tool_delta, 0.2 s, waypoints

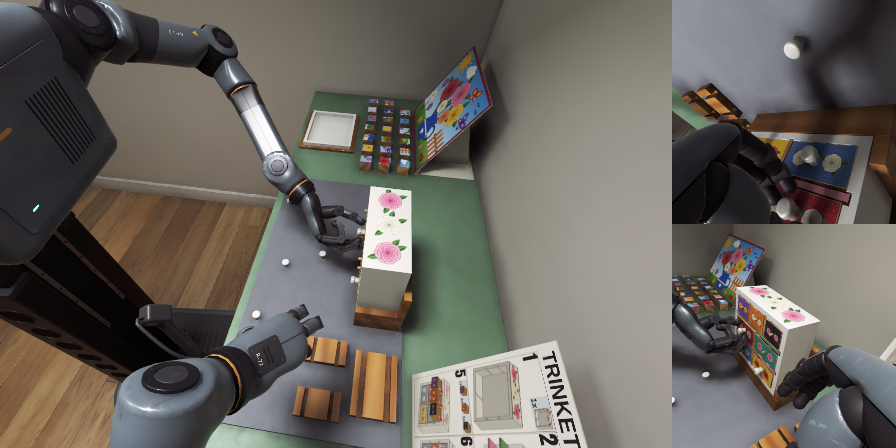R -85 479 183, -18 91 38, 90 -1 44, 74, tips 17 1 124, 28 92 125, 6 92 125, -13 40 66. L 58 576 455, 98 5 -18, 17 -64 75, 25, tips 17 -26 123, 25 -67 125, 6 -67 124, -13 -40 66. Base. Camera 719, 1 77 64, 100 -2 0

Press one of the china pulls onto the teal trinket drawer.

R511514520496494489481t500509500i499489500m500488500r500500500 L505508479499500500501t500500500i499501500m500500500r500500500 B500500499
